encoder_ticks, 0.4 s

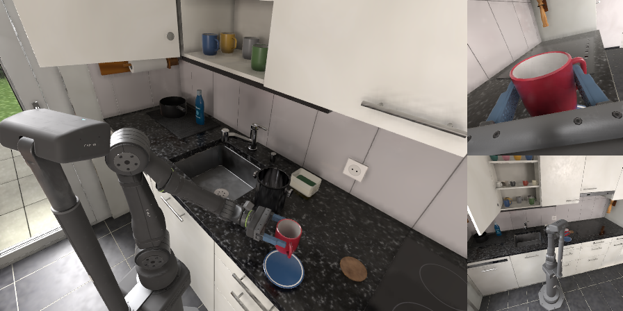R joints 46 4 128 -128 59 -36, 221 -420 157, 3 -100 4, -100 -3 -1, 78. Camera -301 -477 788, 73 38 -56, 49 -87 5
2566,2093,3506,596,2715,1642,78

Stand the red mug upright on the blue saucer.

2617,2218,3540,503,2802,1790,69
